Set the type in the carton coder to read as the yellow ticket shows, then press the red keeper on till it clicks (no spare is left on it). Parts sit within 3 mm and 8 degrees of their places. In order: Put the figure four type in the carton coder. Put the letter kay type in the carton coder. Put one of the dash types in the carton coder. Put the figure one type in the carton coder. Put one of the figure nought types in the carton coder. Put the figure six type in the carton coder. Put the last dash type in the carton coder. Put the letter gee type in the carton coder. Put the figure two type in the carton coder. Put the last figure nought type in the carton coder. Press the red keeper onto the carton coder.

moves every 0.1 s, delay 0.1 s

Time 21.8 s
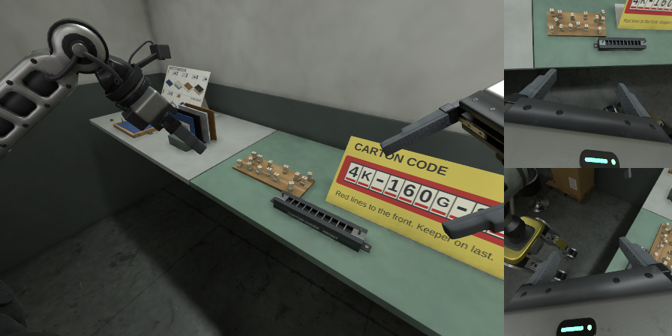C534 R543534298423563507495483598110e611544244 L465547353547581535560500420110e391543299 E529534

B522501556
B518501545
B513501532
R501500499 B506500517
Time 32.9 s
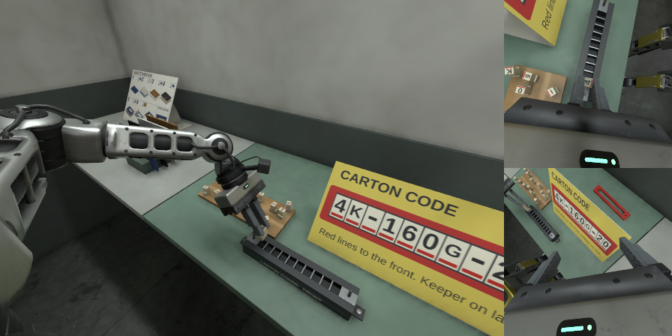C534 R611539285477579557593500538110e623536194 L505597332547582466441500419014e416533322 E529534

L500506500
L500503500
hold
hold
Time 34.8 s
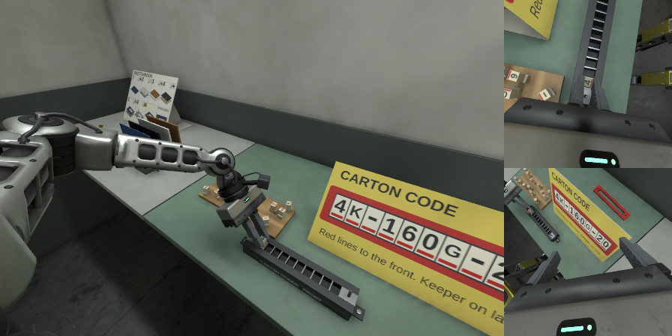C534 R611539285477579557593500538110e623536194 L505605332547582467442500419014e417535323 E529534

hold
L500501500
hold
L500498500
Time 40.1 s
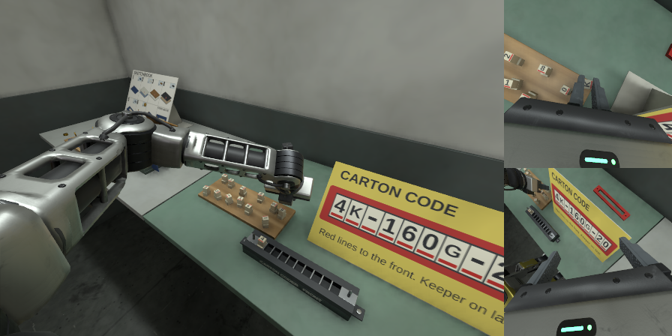C534 R611540285477579557593500538110e623536193 L525598367519582554594500466014e445537331 E529534

L488489472500540500500
L487495467500542500500
L487500466499542500500
L487500468499541500500
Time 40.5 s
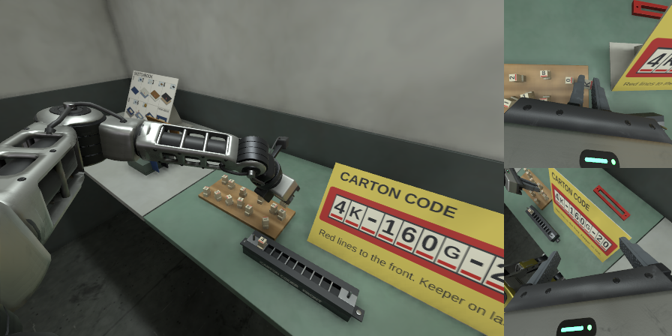C534 R611540285477579557593500538110e623536193 L521592355545582536562500421014e426533327 E529534

L487500469500540500500
L488500469500539500500
L488501469499540500500
L488503469499542500500
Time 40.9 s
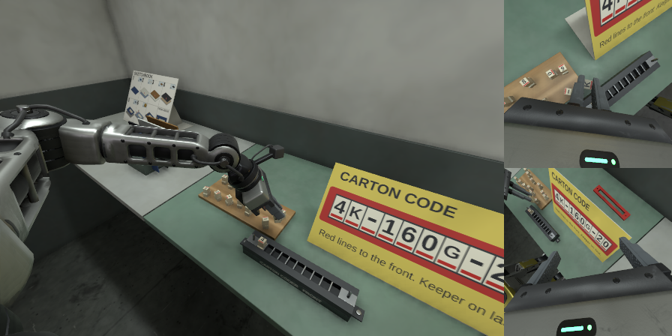C534 R611540285477579557593500538110e623536193 L515592341557582504505501400014e415533322 E529534

L488506471499541500500
L492512479500533500500
L496516488500523500500
L498517495500511500500
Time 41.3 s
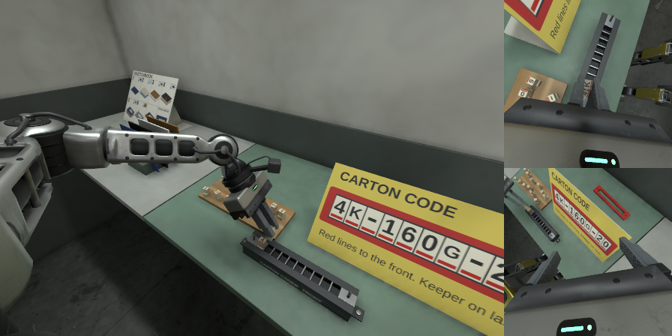C534 R611540285477579557593500538110e623536193 L510595330550582471450500413014e416536322 E529534

L499515499500503500500
L500510501
L500504500
L500501500
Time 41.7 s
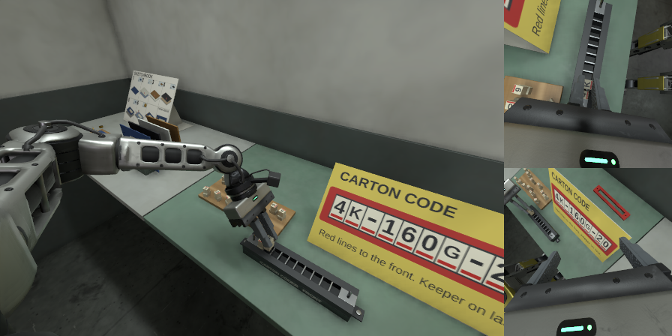C534 R611540285477579557593500538110e623536193 L510601328547582466441500419014e418539323 E529534

hold
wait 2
L500501500
L500503500e500496501
Re500500500 L500504500e503498502
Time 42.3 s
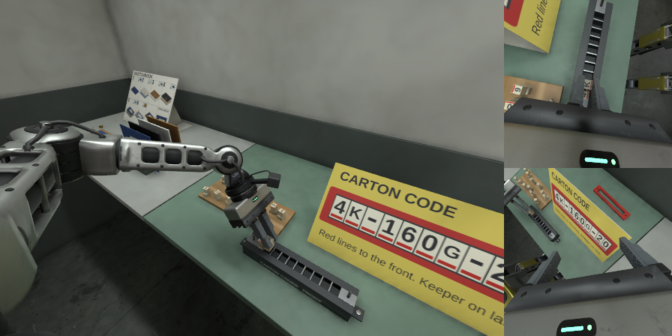C534 R611540285477579557593500538110e623536193 L510601328546582466442500419014e418539323 E529534

L501504500
L500506499
L500507500
L500506501
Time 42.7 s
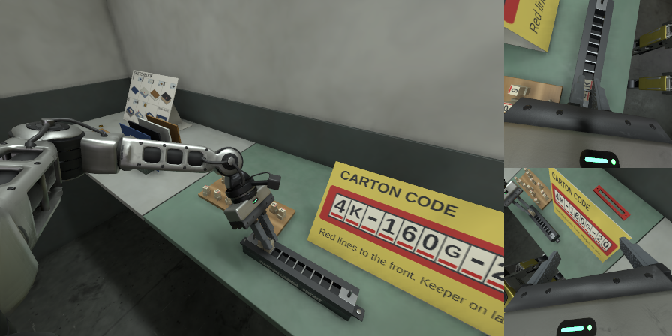C534 R611539285477579557593500538110e623535193 L510603328546582466442500419014e419538324 E529534

L500505500
L500504500
hold
hold
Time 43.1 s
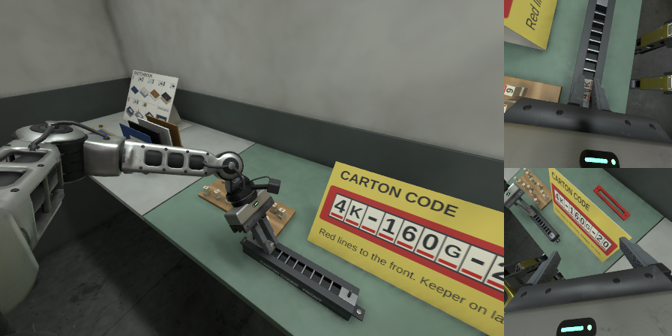C534 R611539285477579557593500538110e623535193 L510605328546582466442500419014e419539324 E529534

L499502500500500500513
hold
hold
hold
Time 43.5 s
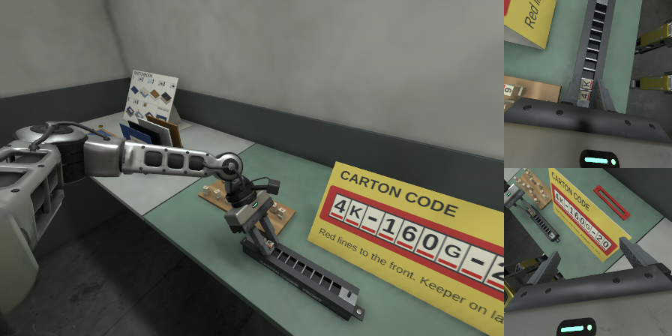C534 R611539285477579557593500538110e623535193 L510605328546582466442500419027e419539324 E529534

L501497500
L500492500
L500485501501499501500
L500476504502494503500
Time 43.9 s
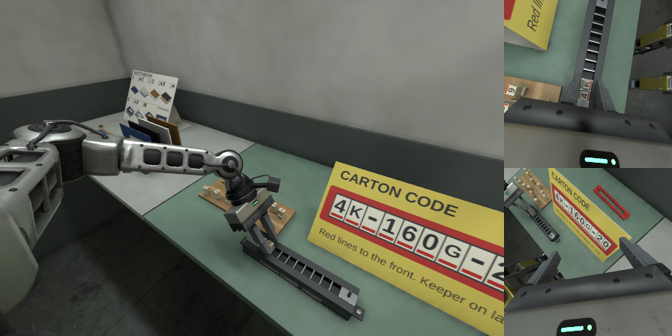C534 R611539285477579557593500538110e623535193 L510603328546582467442500419027e419539323 E529534

L499473511503488505500
L498482523504479509500
L497492533505472512500
L497497538505469514500
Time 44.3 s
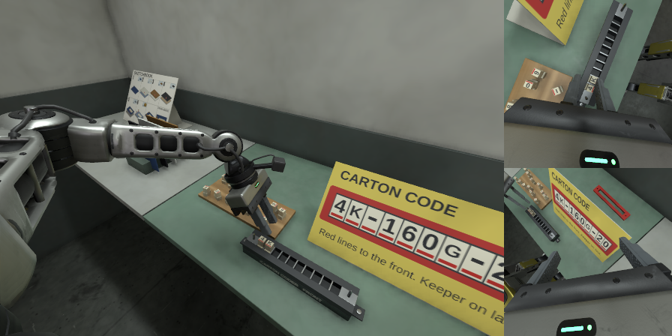C534 R611539285477579557593500538110e623535193 L509594336543588482463499407027e418533323 E529534

L496501536503470514500e519487508
L497505528501475512500e518489507
L498509520500481509500
L499511512500488506500
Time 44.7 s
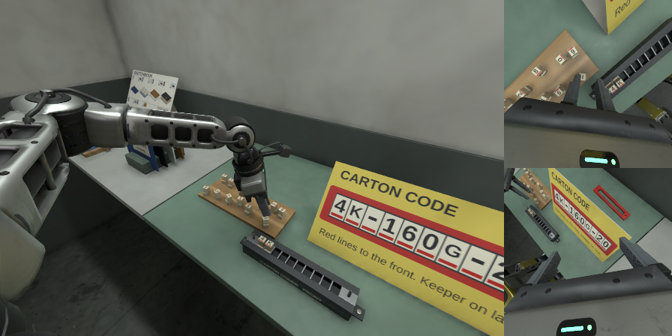C534 R611539285477579557593500538110e623535193 L508595350529596501504499400027e424527326 E529534

L500510505501493503500
L500507501
L500503500500500501500
hold
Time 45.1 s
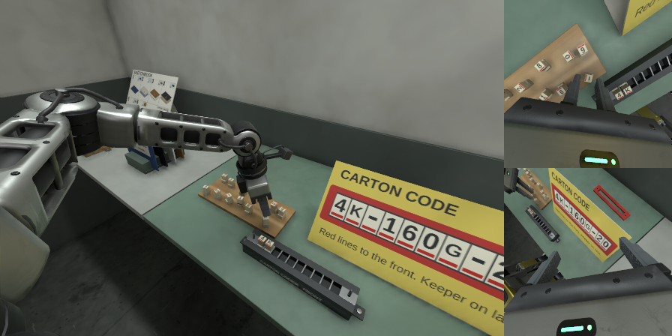C534 R611539285477579557593500538110e623535194 L508598352524597504513500401027e428528327 E529534

hold
hold
L500506498
L500512497
L500515498
